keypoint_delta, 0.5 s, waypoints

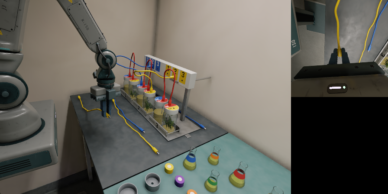R -144 358 571, -2 100 -8, 71 7 70, 12. Base. Camera 495, 3 43 90, 100 -6 0

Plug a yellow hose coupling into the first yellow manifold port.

R555349594513503517482500509 B500500500
